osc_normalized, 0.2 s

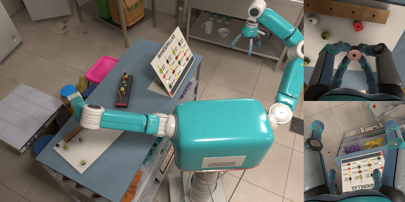R 439 -205 436, 0 0 -100, 0 100 0, 126, tips 0 -73 123, 72 0 123, 0 72 123, -72 0 123. L 225 708 109, 1 -1 -100, 98 21 1, 22, tips 0 17 123, 18 0 123, 0 -18 123, -18 0 123. Base. Camera -608 288 1313, 62 2 -78, -3 -100 -5

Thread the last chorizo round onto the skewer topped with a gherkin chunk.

[0.000, 0.000, 0.000, 0.000, 0.000, 0.000, -1.00, 0.000, 0.000, 0.000, 0.000, 0.000, 0.000, 0.000, 0.000, 0.000, 0.000, 0.000, 0.000, 0.249, -0.152, 0.063, 0.000, 0.000, 0.000, 0.87, 0.000, 0.000, 0.000, 0.000, 0.000, 0.000, 0.000, 0.000, 0.000, 0.000, 0.000, 0.000, 0.000, 0.000, 0.000]
